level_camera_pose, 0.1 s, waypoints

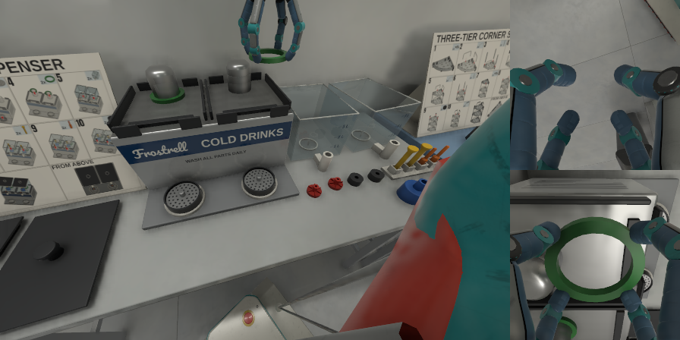R 26 85 404, 0 100 -1, -50 -1 -86, 73, tips 0 -44 123, 44 0 123, 0 42 123, -42 0 123. L -455 151 -202, -1 100 1, 77 0 64, 45, tips 0 30 123, 29 0 123, 0 -29 123, -29 0 123. Base. Head -40 47. Camera 1094, 0 73 68, 100 0 0
R507521351500600499450499414073t500500500i500500500m500500500r500500500 L386538199499600501577500564045t500500500i500500500m500500500r500500500 B500500500 E500500

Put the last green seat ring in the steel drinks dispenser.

R497521360500600499444499417059t500510499i486502498m500488498r513502498 L386538200500600500577500564046i501500500m500499500r499500500 E504498
